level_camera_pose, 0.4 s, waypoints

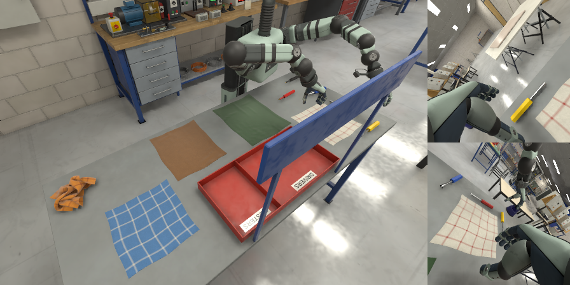R 441 588 827, 0 100 0, 100 0 10, 50, tips 12 8 105, 18 71 106, 3 70 105, -10 72 102. L 771 623 878, 5 100 -8, -58 9 81, 81, tips 13 10 103, 18 -89 104, 3 -89 105, -11 -90 102. Base. Camera 770, -1 72 69, 100 1 0
R610647457500600500600500510050t500500500i500500500m500500500r500500500 L693656469505600492442509581081t500500500i500500500m500500500r500500500 B500500500

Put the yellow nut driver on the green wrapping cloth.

L696664463504600494442507581060t500486501i500515501m500515500r500515500
